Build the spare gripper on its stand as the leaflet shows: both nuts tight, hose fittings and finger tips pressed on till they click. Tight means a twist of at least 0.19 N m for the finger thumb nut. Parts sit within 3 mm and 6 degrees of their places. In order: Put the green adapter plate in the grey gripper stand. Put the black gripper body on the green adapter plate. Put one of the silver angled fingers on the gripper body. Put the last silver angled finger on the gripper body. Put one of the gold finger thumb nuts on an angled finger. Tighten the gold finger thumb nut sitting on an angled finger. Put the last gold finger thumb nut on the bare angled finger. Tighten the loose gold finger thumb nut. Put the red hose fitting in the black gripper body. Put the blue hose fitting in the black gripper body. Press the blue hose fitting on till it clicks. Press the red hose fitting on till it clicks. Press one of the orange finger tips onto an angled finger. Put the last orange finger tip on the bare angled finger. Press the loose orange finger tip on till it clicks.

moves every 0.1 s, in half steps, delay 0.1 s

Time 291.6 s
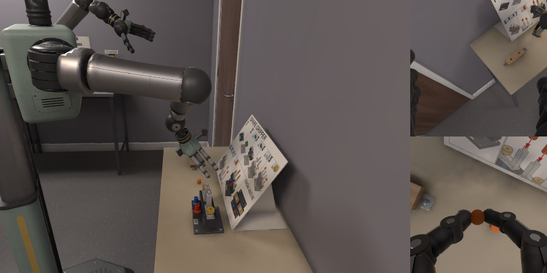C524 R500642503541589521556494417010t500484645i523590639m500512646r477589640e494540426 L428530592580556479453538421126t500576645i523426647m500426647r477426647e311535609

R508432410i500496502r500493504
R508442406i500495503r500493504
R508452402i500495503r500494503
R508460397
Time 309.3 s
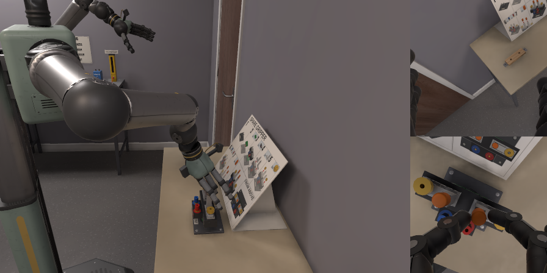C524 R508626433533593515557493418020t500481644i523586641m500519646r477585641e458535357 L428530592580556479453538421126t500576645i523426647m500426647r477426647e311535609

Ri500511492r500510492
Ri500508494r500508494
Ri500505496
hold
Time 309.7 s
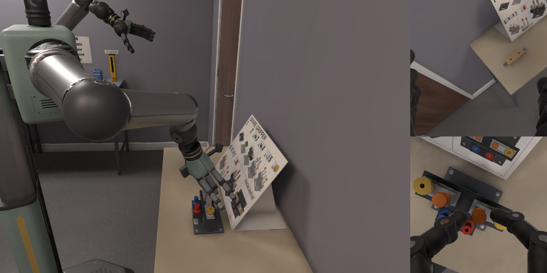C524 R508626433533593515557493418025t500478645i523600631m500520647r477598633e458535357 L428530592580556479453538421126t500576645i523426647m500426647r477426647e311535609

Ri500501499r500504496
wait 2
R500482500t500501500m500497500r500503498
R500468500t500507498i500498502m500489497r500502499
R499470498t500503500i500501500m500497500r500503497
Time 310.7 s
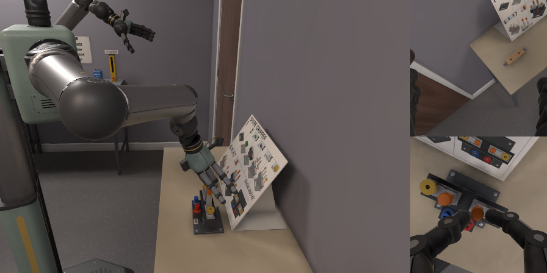C524 R508621433533593515557493418014t500483645i523602630m500514646r477600631e457534356 L428530592580556479453538421126t500576645i523426647m500426647r477426647e311535609

Rt500505500m500495500
R497500499t500505500m500495500
R497502499t500505500m500495500
R497506499t500505500m500495500
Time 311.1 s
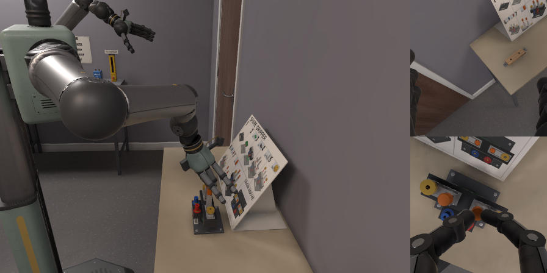C524 R508621433533593515557493418004t500487645i523602630m500509647r477600631e457534356 L428530592580556479453538421126t500576645i523426647m500426647r477426647e311535609

R499508498t500505500
R499510498t500506497m500490495
R497514499t500512494i500495504m500481490r500497503
R497516499t500505498i500492507m500491497r500491507
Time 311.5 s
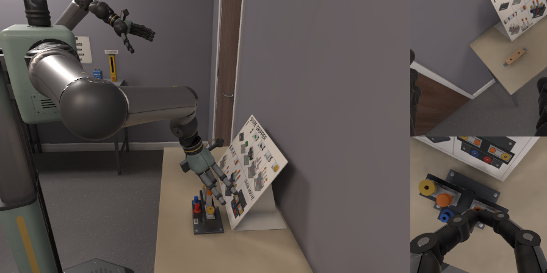C524 R508622433533593515557493418000t500491645i523602630m500505646r477600631e457534356 L428530592580556479453539421126t500576645i523426647m500426647r477426647e311535609

R497518499t500509496i500493506m500486494r500493505
Rt500522488m500468480r500498502
R496514500t500527483m500462472r500503497
R496508500t500519489i500502498m500472482r500504497
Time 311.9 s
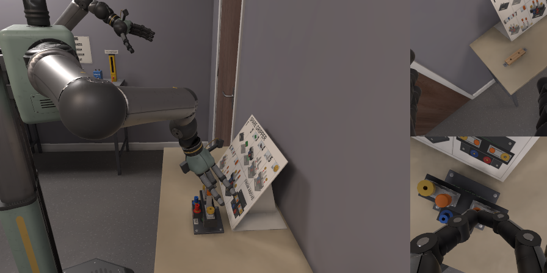C524 R508622433534593515557492418000t500492645i523593637m500504645r477590639e457534357 L428530592580556479453539421126t500576645i523426647m500426647r477426647e312535609

R496500497t500501497i500504497m500496496r500510492
R496494497t500488501i500505496m500514502r500509493
R496488497t500487501i500511491m500516502
R497488499
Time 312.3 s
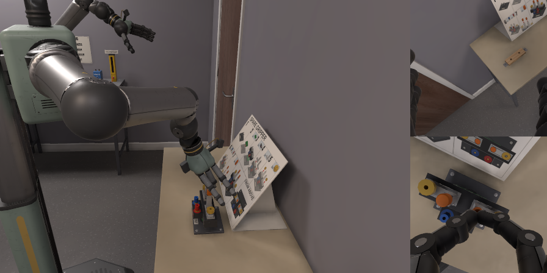C524 R508622433533593515557493418000t500490644i523594636m500506644r477595635e457534357 L429530592580556479453538421126t500576645i523426647m500426647r477426647e311535609

R497492499r500504497
Ri500502498r500504496
Rr500504496
R500500500r500503497
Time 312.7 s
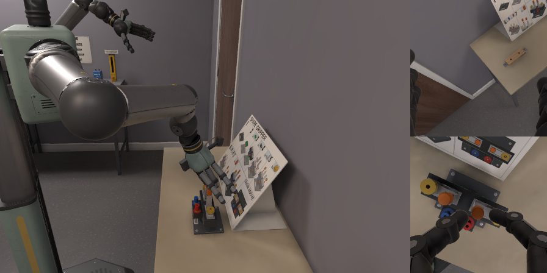C524 R508621433533593515557493418022t500479645i523602629m500519647r477599632e457534356 L428530592580556479453539421126t500576645i523426647m500426647r477426647e311535609

R499502498
R497504499
R497508499
R497514499
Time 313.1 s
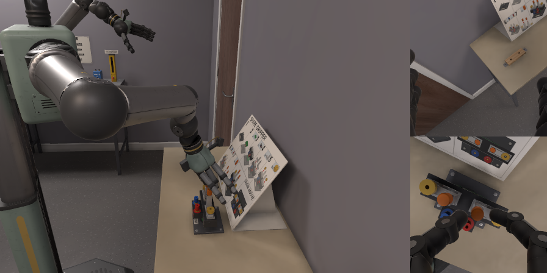C524 R508621433533593515557493418023t500479645i523602629m500520647r477602629e457534356 L428530592580556479453538421126t500576645i523426647m500426647r477426647e311535609

R499520498t500502500m500498500
R499520498t500505500m500495500
R497514499t500505500
Rt500505500m500495500
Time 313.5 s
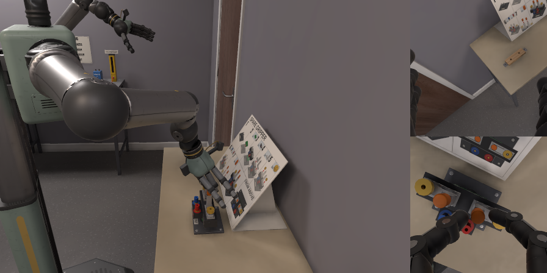C524 R508625433533593515557493418020t500480645i523602629m500518647r477602629e458535357 L428530592580556479453538421126t500576645i523426647m500426647r477426647e311535609

Rt500505500m500495500
Rt500501500m500498500
Rt500514494i500498502m500479490r500498502
R499500498t500526485i500494505m500461475r500495504
Rt500533479m500454464r500494505
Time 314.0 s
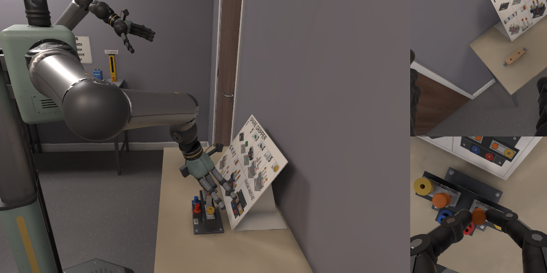C524 R508626433533593515557493418011t500484645i523602630m500514647r477602630e458535357 L428530592580556479453538421126t500576645i523426647m500426647r477426647e311535609

Ri500494505m500455466r500494505
Rt500530482i500494505m500456468r500494505
Rt500531481i500493505m500455466r500493505
Ri500494504r500493504
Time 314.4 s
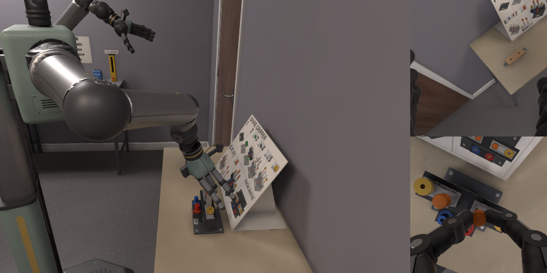C524 R508626433533593515557493418008t500487644i523595636m500513646r477595635e458535357 L428530592580556479453538421126t500576645i523426647m500426647r477426647e311535609

Rt500534478m500452460r500493504
Ri500495503r500493504
Ri500495503r500493504
R496496497i500495503r500493504
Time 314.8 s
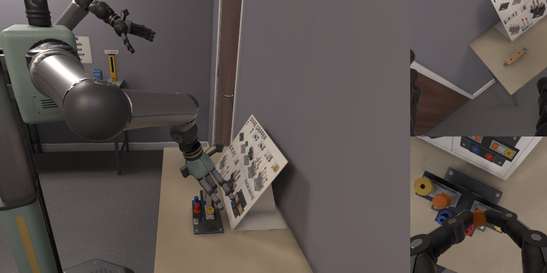C524 R508626433533593515557493418008t500487644i523588640m500513646r477586641e458535357 L428530592580556479453538421126t500576645i523426647m500426647r477426647e311535609

hold
R498496496i500497501r500496502
hold
hold
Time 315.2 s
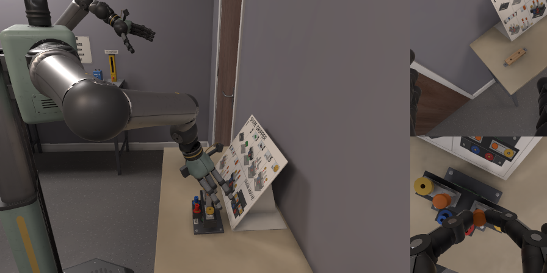C524 R508626433533593515557493418008t500487644i523582643m500512646r477579645e458535357 L428530592580556479453538421126t500576645i523426647m500426647r477426647e311535609

Ri500496502r500499500
hold
R496496497
R496494497
R499494498
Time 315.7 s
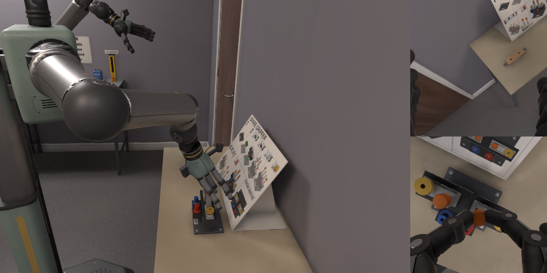C524 R508626433533593515557493418008t500487644i523579645m500512646r477578645e457535357 L428530592580556479453538421126t500576645i523426647m500426647r477426647e311535609

R499494498
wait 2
R497496499t500518491m500471484
R497498499t500499500m500499500
Rm500501500
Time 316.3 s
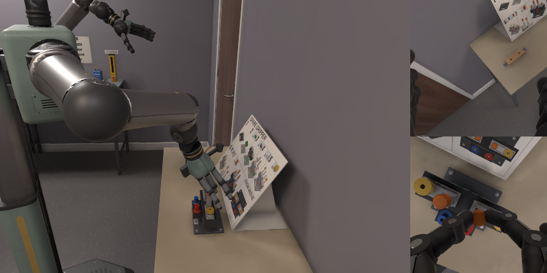C524 R508626433533593515557493418008t500486644i523578645m500513646r477578645e457535357 L428530592580556479453538421126t500576645i523426647m500426647r477426647e311535609

hold
Rt500500499
Rm500500499
Rt500496499i500502499m500504499r500502499
Rt500494500i500513493m500506500r500512494
Rt500494501i500514492r500514492
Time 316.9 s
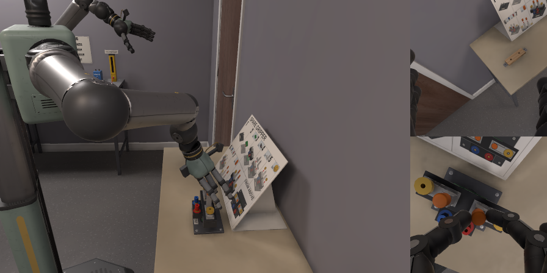C524 R508626433533593515557493418015t500483644i523578645m500516646r477578645e458535357 L428530592580556479453538421126t500576645i523426647m500426647r477426647e311535609

Rt500497501i500513492m500503501r500514492
Ri500511492r500513491
Ri500510492r500511492
Ri500508494r500507494
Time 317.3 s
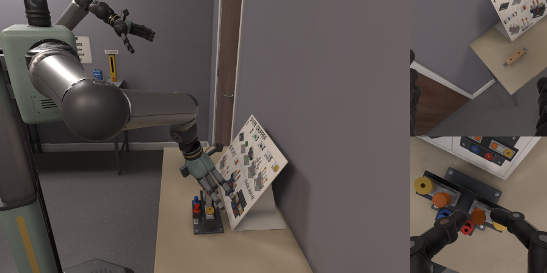C524 R508626433533593515557493418025t500478645i523595636m500521647r477595635e458535357 L428530592580556479453538421126t500576645i523426647m500426647r477426647e311535609

hold
R498500501r500501499
Ri500501499r500504497
hold
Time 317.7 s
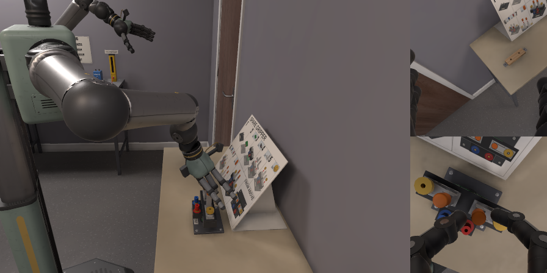C524 R508626433533593515557493418025t500478645i523601631m500521647r477600632e458535357 L428530592580556479453538421126t500576645i523426647m500426647r477426647e311535609

Rr500502498
R498486496
R497464495
R487454484t500496500m500503500
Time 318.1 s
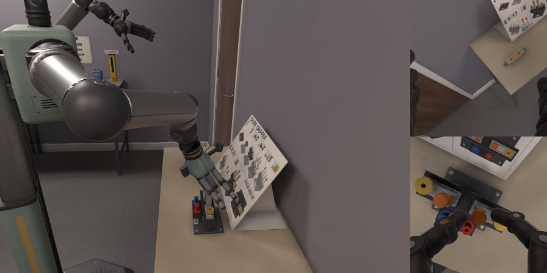C524 R508625433533593515557493418025t500478645i523601630m500521647r477603629e457535357 L428530592580556479453538421126t500576645i523426647m500426647r477426647e311535609

R471458465t500493500m500507500
R457468448t500490500m500510500e427516459
R447476433t500490500m500509500e406530456
R449482436m500506500e406532461
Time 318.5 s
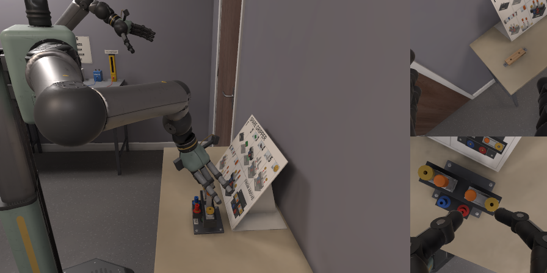C524 R503616426533593515557493418037t500472645i523601630m500527647r477603629e447536350 L428530592580556479452538421126t500576645i523426647m500426647r477426647e311536609

R458488449
R474494466
R489496488
hold
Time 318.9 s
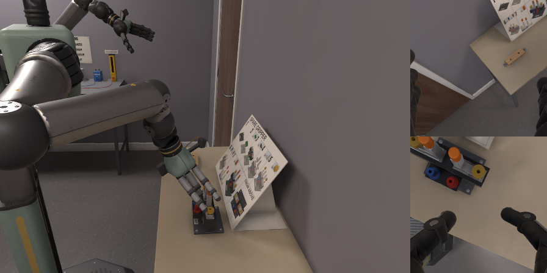C524 R494614415533593515557493418049t500466645i523601630m500532647r477603629e430541344 L428530592580556479453539421126t500576645i523426647m500426647r477426647e311535609

hold
hold
hold
R496498497
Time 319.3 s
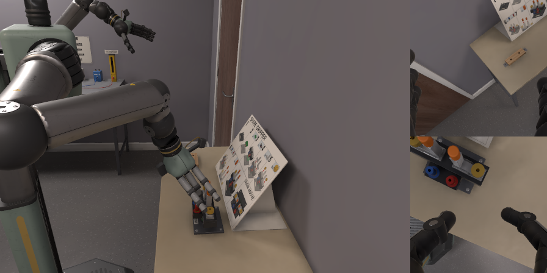C524 R494614415533593515557493418049t500465645i523601630m500533647r477603629e430541344 L429530592580556479452538421126t500576645i523426647m500426647r477426647e311535609

hold
hold
hold
hold
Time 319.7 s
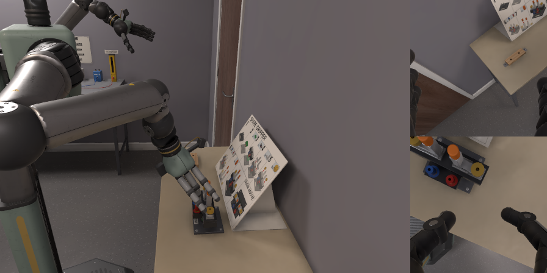C524 R494614415533593515557493418049t500465645i523601630m500533647r477603629e429541344 L428530592580556479453539421126t500576645i523426647m500426647r477426647e311535609

hold
hold
hold
hold
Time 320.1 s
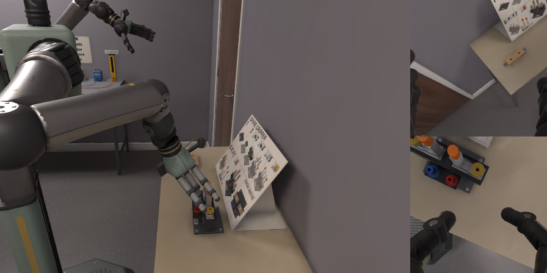C524 R494614415533593515557493418049t500465645i523601630m500533647r477603629e429541344 L428530592580556479453538421126t500576645i523426647m500426647r477426647e311535609

hold
hold
hold
hold
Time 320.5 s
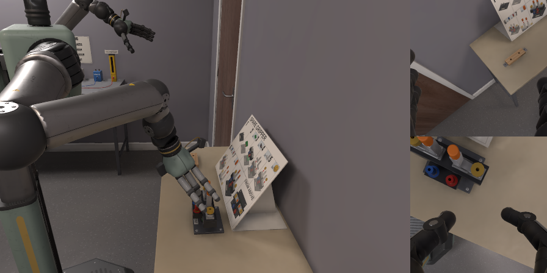C524 R494614415533593515557493418049t500465645i523601630m500533647r477603629e429541344 L428530592580556479453538421126t500576645i523426647m500426647r477426647e311535609

done
